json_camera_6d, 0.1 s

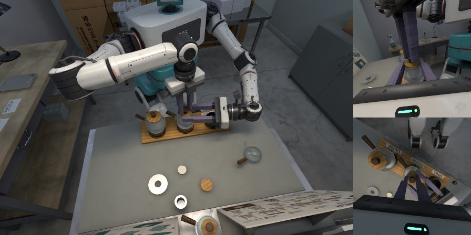R 34 -33 653, 5 61 79, 86 -42 27, 29. L 38 -18 674, -98 2 19, 10 -79 60, 50. Base. Camera 648, -4 -61 -79
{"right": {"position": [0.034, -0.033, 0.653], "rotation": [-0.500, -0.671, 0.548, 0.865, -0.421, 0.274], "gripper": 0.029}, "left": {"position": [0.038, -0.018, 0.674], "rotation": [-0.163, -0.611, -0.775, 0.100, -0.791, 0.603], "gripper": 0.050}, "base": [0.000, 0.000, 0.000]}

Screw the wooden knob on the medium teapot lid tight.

{"right": {"position": [0.034, -0.033, 0.653], "rotation": [-0.824, -0.425, 0.375, 0.565, -0.668, 0.485], "gripper": 0.029}, "left": {"position": [0.038, -0.018, 0.674], "rotation": [-0.164, -0.611, -0.774, 0.099, -0.791, 0.604], "gripper": 0.044}, "base": [0.000, 0.000, 0.000]}
